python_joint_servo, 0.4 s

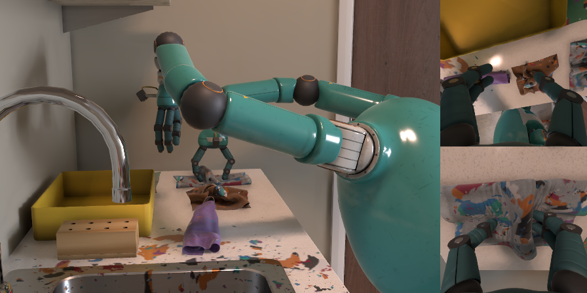R joints 130 23 -91 58 112 -84 11, 566 74 21, 1 2 -100, 66 75 2, 58, tips 0 -37 146, 12 38 147, -12 39 147. L joints 122 90 -68 96 -70 110 -26, 472 351 173, 1 0 -100, 44 -90 0, 70, tips 0 44 146, 12 -43 147, -12 -43 147. Torso joints 395. Base. Camera -451 1310 412, 61 -77 -18, -78 -62 -1
right.servo_j([2.273, 0.402, -1.596, 1.005, 1.947, -1.464, 0.195])
right.gripper.move(0.058)
right.move_thumb(0.000, -0.037, 0.146)
right.move_index(0.012, 0.038, 0.147)
right.move_middle(-0.012, 0.039, 0.147)
left.servo_j([2.132, 1.578, -1.181, 1.678, -1.223, 1.922, -0.449])
left.gripper.move(0.070)
left.move_thumb(0.000, 0.044, 0.146)
left.move_index(0.012, -0.043, 0.147)
left.move_middle(-0.012, -0.043, 0.147)
torso.move(0.395)
base.move(0.000, 0.000, 0.000)

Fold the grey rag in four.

right.servo_j([2.269, 0.401, -1.598, 1.006, 1.946, -1.463, 0.194])
right.gripper.move(0.081)
right.move_thumb(0.000, -0.049, 0.145)
right.move_index(0.012, 0.047, 0.147)
right.move_middle(-0.012, 0.047, 0.147)
left.servo_j([2.132, 1.577, -1.181, 1.677, -1.223, 1.922, -0.450])
